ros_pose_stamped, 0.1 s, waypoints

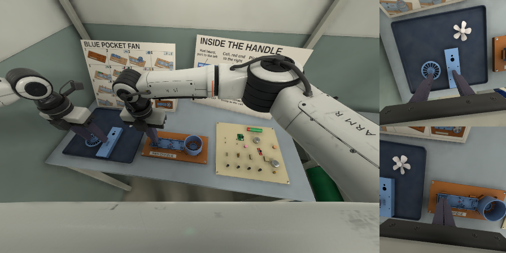R 398 144 42, 0 0 -100, -14 -99 0, 0. L 400 383 45, 0 0 -100, -15 -99 0, 62. Base. Head 0 55. Camera 142 0 495, 57 0 -82, 0 -100 0
right_pose: {position: {x: 0.3979, y: 0.1439, z: 0.0416}, orientation: {x: 0.998, y: -0.069, z: 0.001, w: 0.000}}
right_gripper: {position: 0.0000}
left_pose: {position: {x: 0.3998, y: 0.3827, z: 0.0449}, orientation: {x: 0.997, y: -0.075, z: -0.001, w: 0.001}}
left_gripper: {position: 0.0619}
base: {forward: 0.0000, left: 0.0000, turn_left: 0.000}
head: {pan: 0.000, tilt: 0.960}

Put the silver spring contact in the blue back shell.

right_pose: {position: {x: 0.3979, y: 0.1439, z: 0.0386}, orientation: {x: 0.998, y: -0.069, z: -0.002, w: 0.003}}
left_pose: {position: {x: 0.3997, y: 0.3825, z: 0.0445}, orientation: {x: 0.997, y: -0.075, z: -0.001, w: 0.001}}
